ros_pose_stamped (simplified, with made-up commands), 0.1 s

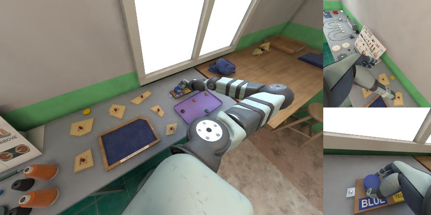R 368 -561 44, 50 35 -79, 57 -82 0, 25, tips 13 13 104, 13 63 105, 6 38 53, -8 36 47. L 467 123 506, 48 -68 -56, -56 -73 40, 81, tips 13 10 103, 18 -89 104, 3 -89 105, -11 -90 102. Base. Head -50 54. Camera 99 -58 587, 38 -45 -81, -77 -64 0
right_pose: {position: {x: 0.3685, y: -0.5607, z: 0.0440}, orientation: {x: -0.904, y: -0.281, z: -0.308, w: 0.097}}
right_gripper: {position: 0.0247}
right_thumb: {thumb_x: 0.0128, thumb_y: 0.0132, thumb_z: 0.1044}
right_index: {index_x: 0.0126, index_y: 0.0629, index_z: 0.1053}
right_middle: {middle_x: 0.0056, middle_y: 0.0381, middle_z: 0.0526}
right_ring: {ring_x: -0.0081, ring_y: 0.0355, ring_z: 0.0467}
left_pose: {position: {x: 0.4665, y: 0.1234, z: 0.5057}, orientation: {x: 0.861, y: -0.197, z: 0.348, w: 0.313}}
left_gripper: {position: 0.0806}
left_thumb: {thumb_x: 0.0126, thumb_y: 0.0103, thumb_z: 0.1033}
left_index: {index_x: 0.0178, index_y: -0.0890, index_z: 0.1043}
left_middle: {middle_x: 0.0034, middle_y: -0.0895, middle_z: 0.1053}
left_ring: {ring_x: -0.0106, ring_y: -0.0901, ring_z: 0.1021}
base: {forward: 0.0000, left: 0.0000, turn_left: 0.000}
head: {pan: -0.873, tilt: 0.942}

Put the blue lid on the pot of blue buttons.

right_pose: {position: {x: 0.3686, y: -0.5608, z: 0.0439}, orientation: {x: -0.904, y: -0.280, z: -0.308, w: 0.097}}
right_gripper: {position: 0.0092}
right_thumb: {thumb_x: 0.0139, thumb_y: 0.0249, thumb_z: 0.1025}
right_index: {index_x: 0.0140, index_y: 0.0513, index_z: 0.1032}
right_middle: {middle_x: 0.0056, middle_y: 0.0377, middle_z: 0.0531}
right_ring: {ring_x: -0.0081, ring_y: 0.0351, ring_z: 0.0470}
left_pose: {position: {x: 0.4667, y: 0.1234, z: 0.5056}, orientation: {x: 0.861, y: -0.197, z: 0.348, w: 0.314}}
base: {forward: -0.0002, left: 0.0001, turn_left: 0.000}
